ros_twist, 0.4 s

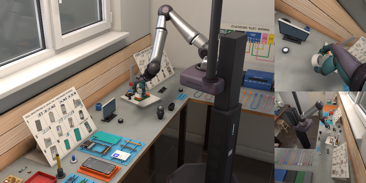R 402 238 157, 0 0 -100, 100 -8 0, 47, tips 16 16 124, 24 78 125, 7 79 126, -11 43 56, -22 42 51. Base. Camera -903 1639 1053, 62 -66 -42, -73 -68 -1

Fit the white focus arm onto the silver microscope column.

twist: {linear: {x: 0.062, y: -0.125, z: 0.180}, angular: {x: -0.01, y: -0.01, z: 0.74}}
gripper: {position: 0.032}
thumb: {thumb_x: 0.001, thumb_y: -0.003, thumb_z: 0.003}
index: {index_x: 0.000, index_y: 0.000, index_z: 0.000}
middle: {middle_x: 0.000, middle_y: 0.003, middle_z: 0.003}
ring: {ring_x: 0.000, ring_y: 0.000, ring_z: 0.000}
little: {little_x: 0.000, little_y: 0.000, little_z: 0.000}
cmd_vel: {linear: {x: 0.000, y: 0.000}, angular: {z: 0.000}}
